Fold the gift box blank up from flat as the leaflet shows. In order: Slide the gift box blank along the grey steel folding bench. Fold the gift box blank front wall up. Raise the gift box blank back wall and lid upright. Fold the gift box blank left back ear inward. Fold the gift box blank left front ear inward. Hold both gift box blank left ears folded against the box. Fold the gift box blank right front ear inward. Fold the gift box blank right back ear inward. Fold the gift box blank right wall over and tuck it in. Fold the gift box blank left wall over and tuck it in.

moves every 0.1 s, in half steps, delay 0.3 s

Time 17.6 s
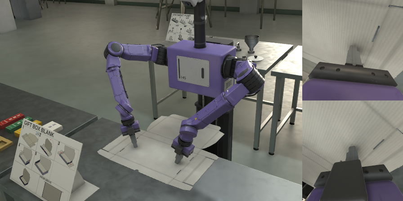C526 R461742609518597485403516484000e438631677 L513743571474595518576532443000e591636557

R499430447502468511537 L451424516507500509500
R500448417503448517500 L416438526513500518500
R500468394507436519524 L391460530518500523500
R500490382508428522500 L379484534520500526500e452554496
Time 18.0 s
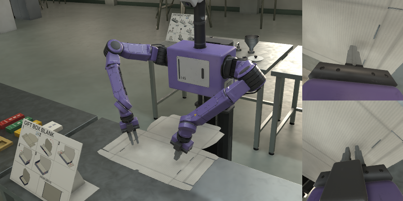C526 R461735608519597486403516481031e438629679 L512735571474595519576533444000e593633557

R500500378509426520521 L381498534520500526500e448566497
R501508385509426518500 L406516529515500521500e456566499
R502512393509432516506 L435528521511500516500
R502526417508446512500 L466528510
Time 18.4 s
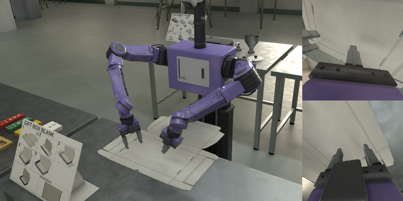C526 R460730592512599495414508450081e443630668 L496729576464589527572545447000e589635558

R502536441505462509500
R501532468
R500520486 L498502502
R499508496
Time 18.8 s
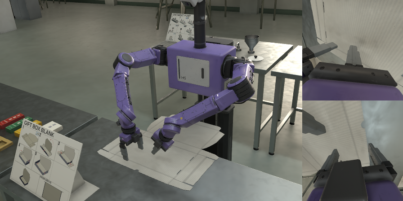C526 R460732576504600503436505424094e453639651 L485732579457584533568554450000e582644557

hold
R498502500500500500500
hold
hold
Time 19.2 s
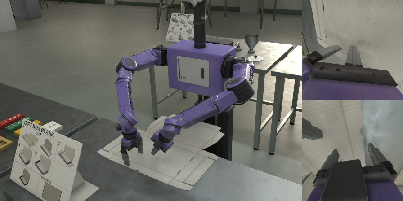C526 R461736573503600504440505420094e457644647 L485733579456584533567555450000e582645557

hold
R502516500 L502520500
R504532501 L502540498498500500500
R504542503 L502552498
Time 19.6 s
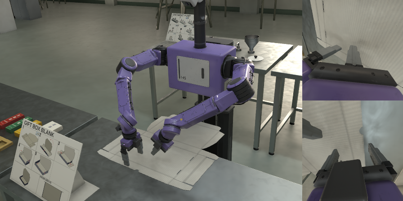C526 R460736573503600504441505420094e457645647 L485733579456584533567555450000e582645557

R502542502 L500548498
R502534502 L500540500
R502528502 L500532502
L500528500
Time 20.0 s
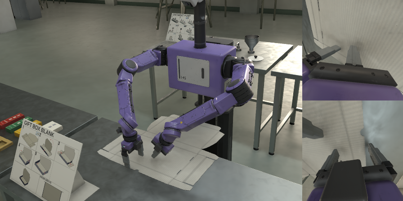C526 R461740573503600504441505420094e457647646 L485738579456584532567554450000e581647558

L500524500
L500524500
hold
hold
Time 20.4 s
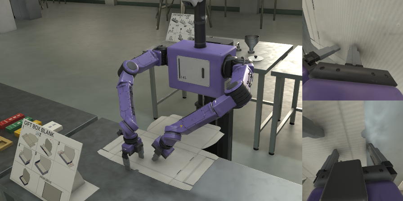C526 R461743574502600503440504420094e458649646 L485742579456584532567555450000e580650558

hold
R502510502e495510503
R505508505 L500524500
R509508510
R510508514
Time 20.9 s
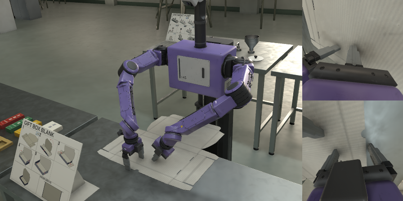C526 R461743574501600502440503420094e458649646 L485742579455583532567555450000e580651558

R510504514
R507500509
R503498505
R503494505
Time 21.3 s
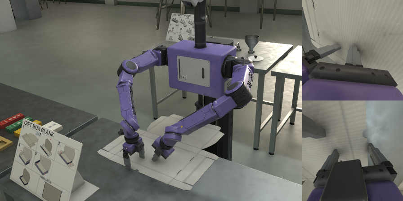C526 R462743575501600502440502420094e457649647 L485742579455583532567555450000e580651558

hold
hold
hold
hold
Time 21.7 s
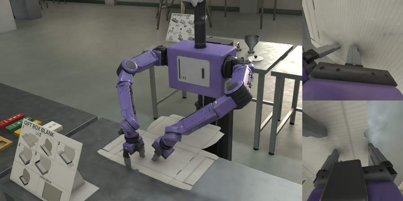C526 R462742575502600503440503420094e457648647 L485742579455583533567555450000e580651558

R496502497
R493502491
R491504490
R491506490
R493512493 L500524500
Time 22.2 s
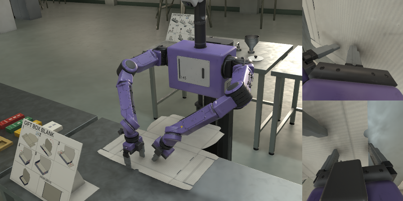C526 R462742575502600503441504420094e457648647 L485742579455583532567555450000e580651558

R498514498
R502512502
R505510507
R507510509
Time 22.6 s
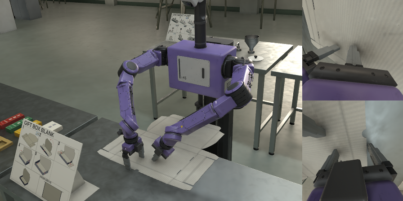C526 R461743574503600504440505420094e458649646 L485742579455583532567555450000e580651558

R508508512
R506504511
R505500509
R505496509
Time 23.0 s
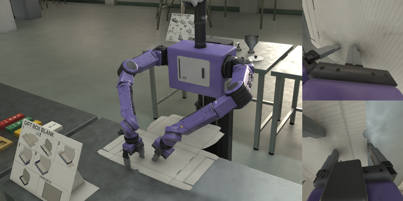C526 R462743575502600502440503420094e457648646 L485742579455583532567555450000e580651558

R505494507
R505494507
R505496507
R505496507
